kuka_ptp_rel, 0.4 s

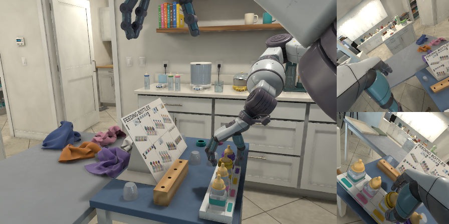R joints 125 51 -122 132 38 -63 90, 589 -130 110, 0 -2 -100, 99 16 -1, 64, tips 21 16 153, 30 100 154, 6 100 155. L joints 121 46 -56 104 72 -104 49, 715 213 569, 0 0 -100, -100 0 0, 119, tips 22 14 152, 30 -130 154, 6 -130 154. Torso joints 465. Base. Camera 529 785 535, 29 -93 -25, -96 -29 -2

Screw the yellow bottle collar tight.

R: PTP_REL {A1 12.16, A2 -0.34, A3 -13.80, A4 -5.36, A5 16.22, A6 30.51, A7 -39.70}
R: GRIP(64.1)
L: PTP_REL {A1 0.72, A2 0.03, A3 -0.15, A4 -0.08, A5 0.29, A6 -0.09, A7 0.03}
SET_torso({t1 -2.7})
